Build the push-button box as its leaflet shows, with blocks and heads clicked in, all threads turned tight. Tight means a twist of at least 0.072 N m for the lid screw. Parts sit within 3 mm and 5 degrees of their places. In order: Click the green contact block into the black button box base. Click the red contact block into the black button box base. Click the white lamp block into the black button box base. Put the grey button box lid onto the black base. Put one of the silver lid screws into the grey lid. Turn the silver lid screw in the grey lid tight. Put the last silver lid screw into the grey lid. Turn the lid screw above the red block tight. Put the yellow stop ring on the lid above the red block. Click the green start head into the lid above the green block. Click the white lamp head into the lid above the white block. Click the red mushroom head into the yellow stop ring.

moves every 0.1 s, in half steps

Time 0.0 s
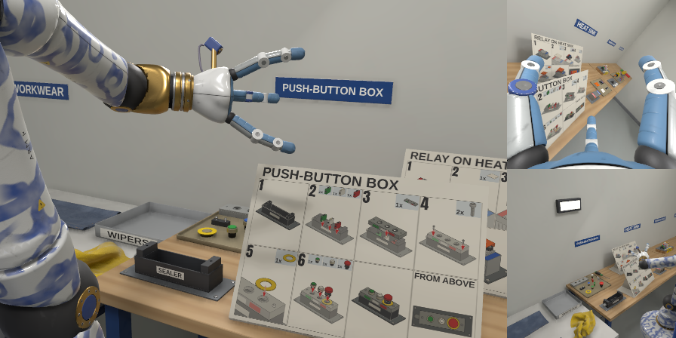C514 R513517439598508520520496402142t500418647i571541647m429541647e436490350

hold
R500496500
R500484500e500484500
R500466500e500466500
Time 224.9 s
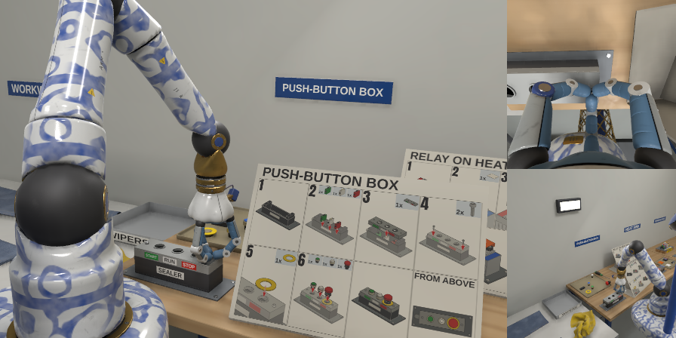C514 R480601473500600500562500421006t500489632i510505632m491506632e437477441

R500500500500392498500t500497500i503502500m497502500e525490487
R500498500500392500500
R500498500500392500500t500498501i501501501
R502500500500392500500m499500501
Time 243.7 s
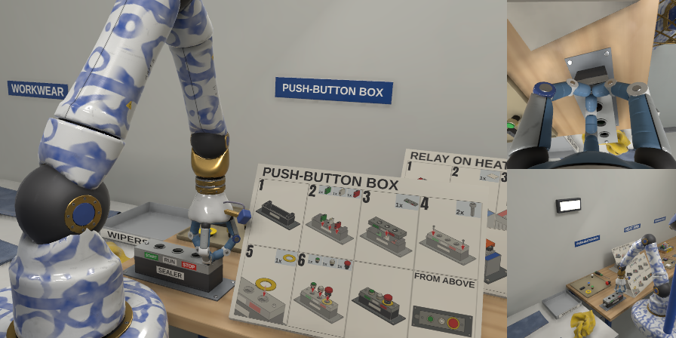C514 R480602473501600501409501459005t500489633i508505633m490505633e467473426

R500504500500474500500t500503498i497498497m505498497
hold
hold
R500502498500534500500m504498498e487500508
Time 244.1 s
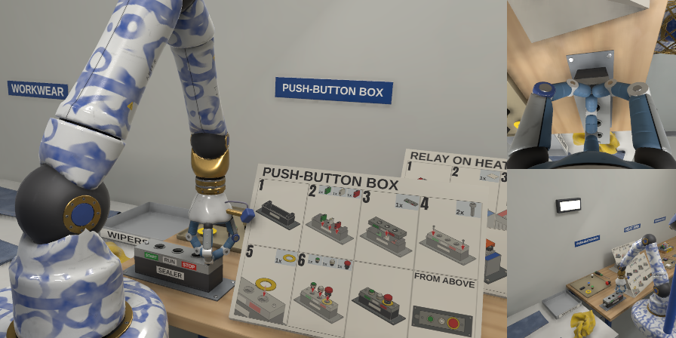C514 R480602473501600501410501455004t500490632i508505632m491505632e468474426

R498502496500566502500
R497502494500580502500
R497504494498580502500
R497504494498582500500
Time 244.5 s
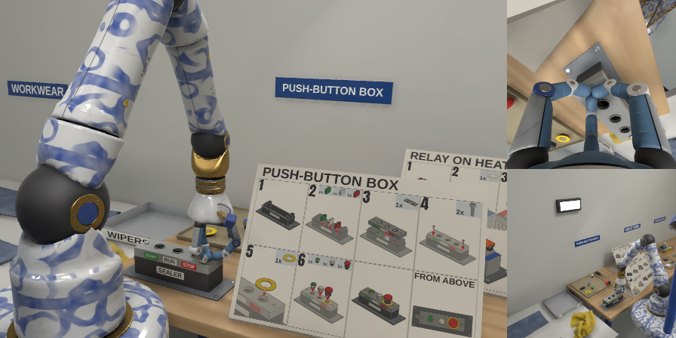C514 R480602473500600500400500508004t500490632i508504631m491505632e464473427

R497504494500582500500t500503498m504497497
R499504494500582500500m505497497
R499504494500582502500
R499504494500582502500t500503498i497498498m506496496
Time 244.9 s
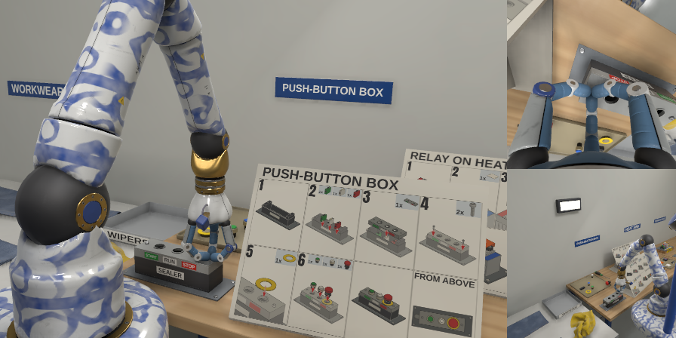C514 R480602473501600501421500561004t500490632i508505631m491506632e461473429

R499504494500582502500
R499504494498582502500t500504498i496497497m507494495
R499504494498578500500i495496497m508493494
R499504494498556500500t500505497i494496496m508493493
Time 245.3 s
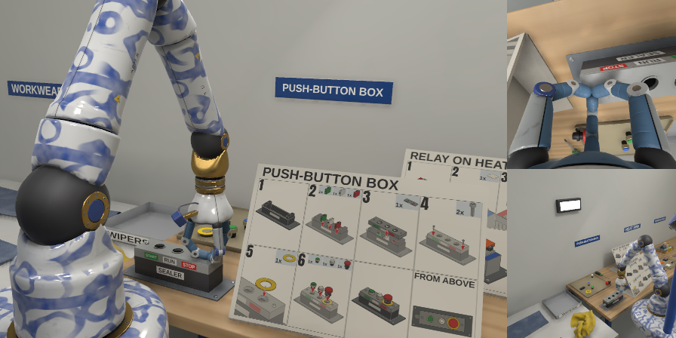C514 R480602473501600500464500593004t500491631i508505631m491507632e457473431

R499504494500532500500i493496495m509492493
R499504494500520500500i493495495m510491492
R499504494500518500500t500506496i492495494m510491491
R499504494498516502500i491494493m511490490
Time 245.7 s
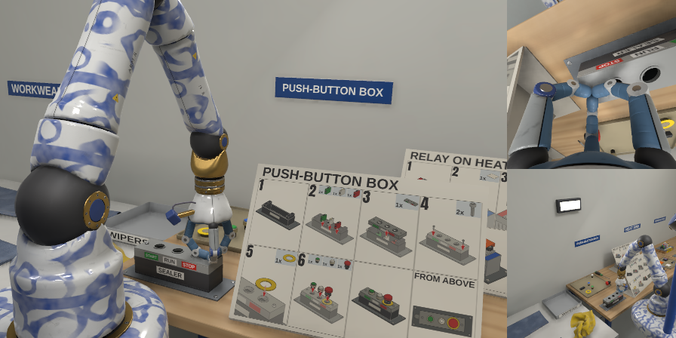C514 R479602473501600501477499597004t500491631i508505631m491507632e456473431

R499504494498516502500
R499504494500516500500t500507495i490494492m512489489
R499504494500516500500
R501504494498518500500t500508494i489493491m513489487
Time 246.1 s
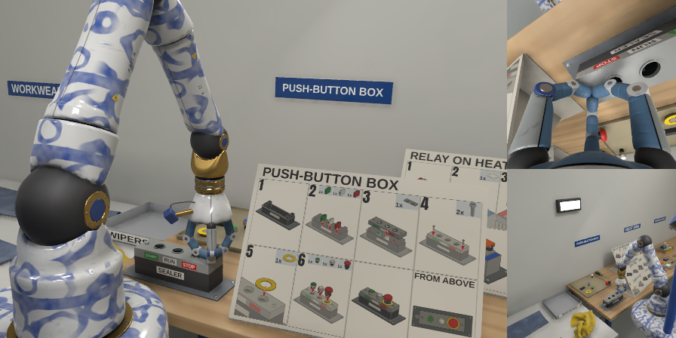C514 R479602473501600501486499599004t500491631i508505631m491507632e456473431

R501504494498518500500i488493490m514488487
R499504494500516500500
R499504494500516502500t500509493i487492489m515487485
R501504494500518502500
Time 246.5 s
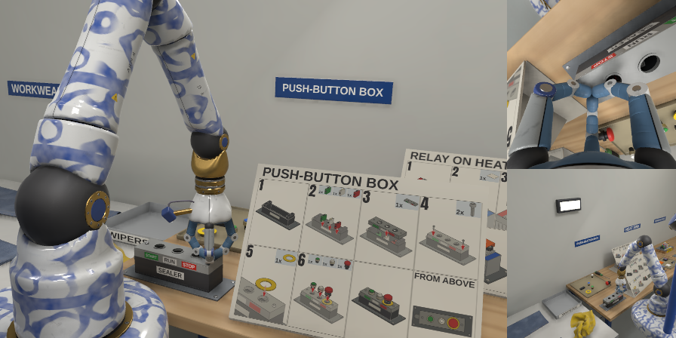C514 R479602473500600501497499600004t500491631i508505631m491507632e455473432

R501504494498518500500t500510493i485492488m516486484
R501504494498520500500
R501504494500524500500t500511492i484491487m517486483
R501504494500526500500i483491486m518485482
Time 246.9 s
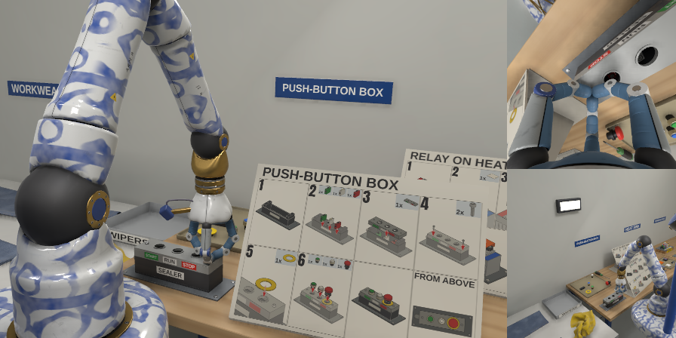C514 R479602473501600501511499599004t500491631i508505631m491507632e454473432

R501504494500526500500t500512491i483490485m518485481
R501504494498526500500i482490484m519484480
R501504494500526500500t500513490m519484479
R501504494500526502500i481490483
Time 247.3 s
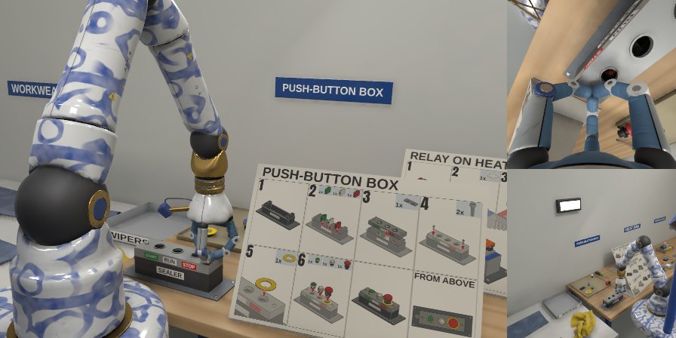C514 R479602473501600501527499596004t500492631i508505631m491507632e453473433

R501504494500526502500t500514489i480490482m520483478
R501504494498526500500
R501504492498526500500i479489480m521483476e487504510
R501504492500526500500t500515488
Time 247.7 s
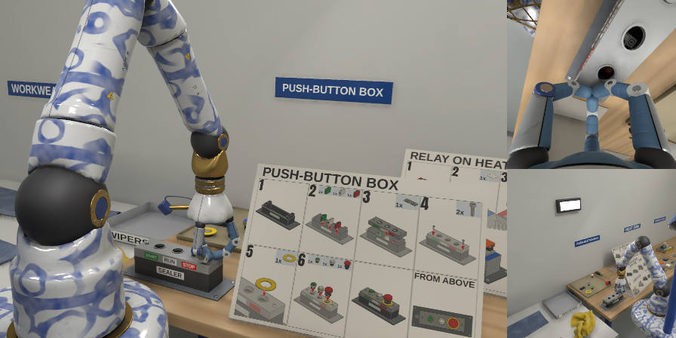C514 R479602473500600500543500590004t500492631i508505631m491507632e452473433

R501504492500526500500i478488479m522482475
R501504492500526500500
R501504492500526500500t500516487i477488478m523482473
R501504492500526502500t500516486i477488477m523481472
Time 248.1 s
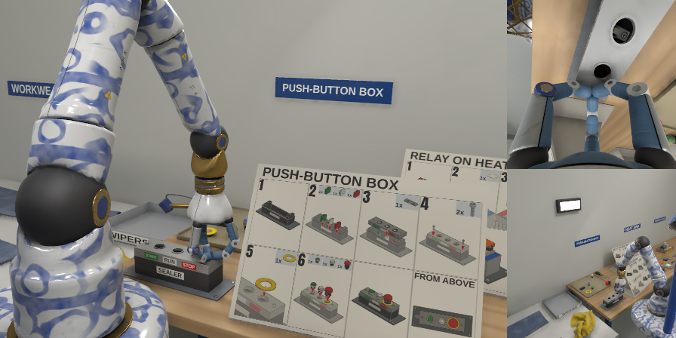C514 R479602473501600501558499582004t500492631i508505632m491507632e450473434

R501504492498526502500t500517486i476487476m523481471
R501504492498526500500
R501504492500526500500t500518485i475487475m524481470
R501506492500528500500i475487474m525480469
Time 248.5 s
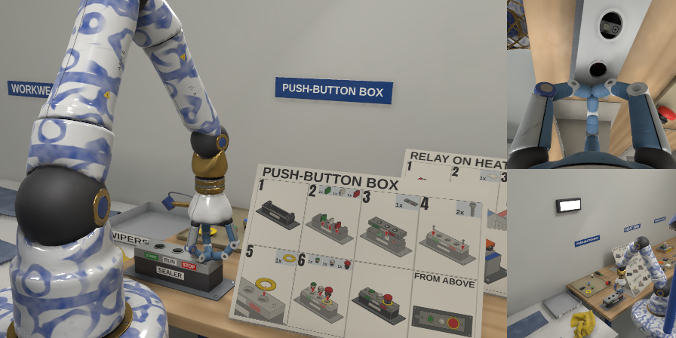C514 R479602473501600501570499571004t500492631i509505632m492507632e449474434

R501506492500528500500t500518484i474487473m525480468
R501506492498526500500
R501506492498526502500t500519483i473487471m525479466
R501506492498526502500
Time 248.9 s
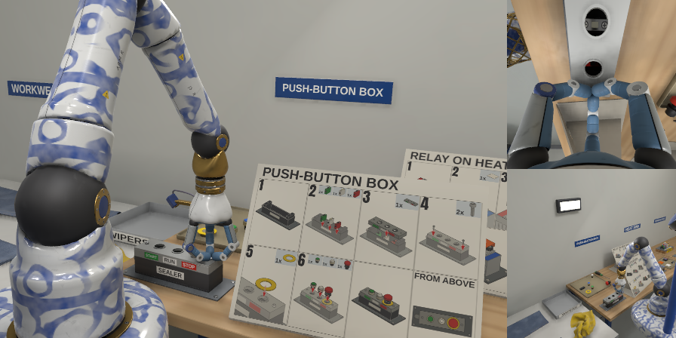C514 R480602473500600501582500558004t500492631i510504632m492507632e448474435

R499506492500526500500
R499506492500526500500
R499506492500524500500
R499506492498516500500i471489471
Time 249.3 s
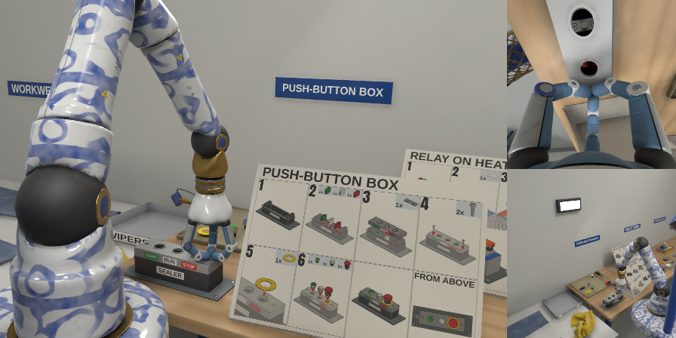C514 R480602473501600501590499544004t500492631i510504632m493507632e447474435

hold
hold
R499506492500514500500
R499506492500524500500
